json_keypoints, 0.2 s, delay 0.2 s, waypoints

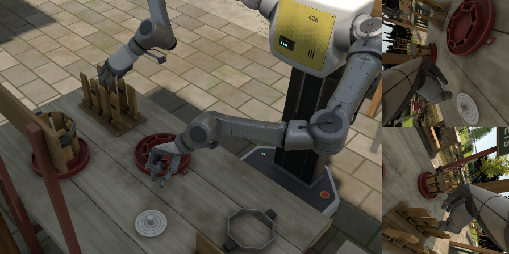R 666 -385 231, 1 -54 -84, 100 3 0, 32, tips 15 26 134, 25 75 136, 6 75 135, -11 75 131. L 787 -9 102, 57 14 -81, -4 99 15, 10, tips 15 -32 135, 17 -70 135, 7 -47 80, -11 -44 71. Base. Camera 1287 653 1048, -52 -54 -66, -72 69 1
{"right": {"points": [664.2, -319.6, 331.4, 639.9, -385.5, 230.6, 691.9, -384.0, 230.5], "thumb": [14.6, 26.5, 133.9], "index": [24.7, 74.5, 135.6], "middle": [6.4, 74.9, 135.4], "ring": [-11.2, 75.4, 131.4]}, "left": {"points": [718.4, -26.0, 199.2, 786.5, 6.4, 104.7, 787.7, -23.8, 100.2], "thumb": [15.4, -31.7, 134.6], "index": [16.6, -70.0, 135.5], "middle": [7.1, -46.8, 79.7], "ring": [-11.0, -43.6, 70.8]}, "base": [0.0, 0.0, 0.000]}

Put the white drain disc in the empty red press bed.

{"right": {"points": [663.9, -319.7, 331.3, 639.7, -385.5, 230.6, 691.5, -384.0, 230.5], "thumb": [14.5, 26.5, 133.8], "index": [24.7, 73.8, 135.6], "middle": [6.4, 74.8, 135.4], "ring": [-11.2, 76.2, 131.4]}, "left": {"points": [755.0, -1.8, 204.5, 820.3, 32.6, 107.8, 819.8, -6.1, 101.8], "thumb": [14.5, -25.6, 134.5], "index": [15.8, -75.4, 135.4], "middle": [7.0, -46.8, 79.7], "ring": [-11.0, -43.7, 70.9]}, "base": [0.0, 0.6, 0.000]}
